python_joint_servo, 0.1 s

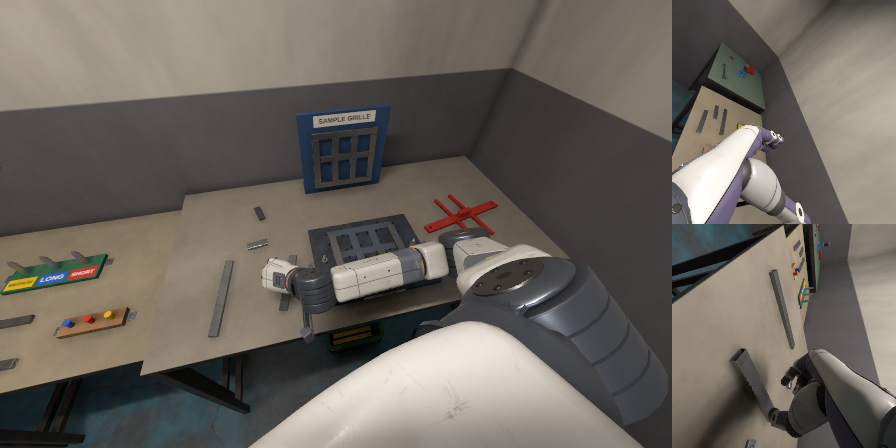R joints 28 45 -69 123 -8 -66 14, 482 -150 45, 53 -43 -73, 62 78 -1, 21, tips 15 21 125, 15 72 125, 7 44 74, -10 40 66, -21 39 59. L joints 44 26 -22 135 2 -97 130, 573 183 462, 85 -51 -10, -48 -85 20, 96, tips 15 12 123, 21 -106 124, 4 -106 125, -13 -107 122, -28 -104 102. Torso joints 785. Base. Head -37 48. Camera 113 -47 645, 54 -40 -74, -60 -80 0
right.servo_j([0.497, 0.779, -1.200, 2.139, -0.144, -1.155, 0.248])
right.gripper.move(0.021)
right.move_thumb(0.015, 0.021, 0.125)
right.move_index(0.015, 0.072, 0.125)
right.move_middle(0.007, 0.044, 0.074)
right.move_ring(-0.010, 0.040, 0.066)
right.move_little(-0.021, 0.039, 0.059)
left.servo_j([0.768, 0.446, -0.389, 2.358, 0.027, -1.693, 2.263])
left.gripper.move(0.096)
left.move_thumb(0.015, 0.012, 0.123)
left.move_index(0.021, -0.106, 0.124)
left.move_middle(0.004, -0.106, 0.125)
left.move_ring(-0.013, -0.107, 0.122)
left.move_little(-0.028, -0.104, 0.102)
torso.move(0.785)
base.move(0.000, 0.000, 0.000)
head.move(-0.641, 0.836)

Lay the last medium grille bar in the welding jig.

right.servo_j([0.487, 0.779, -1.203, 2.129, -0.159, -1.139, 0.255])
right.gripper.move(0.022)
right.move_middle(0.007, 0.044, 0.073)
left.servo_j([0.767, 0.447, -0.388, 2.357, 0.028, -1.691, 2.263])
head.move(-0.639, 0.836)
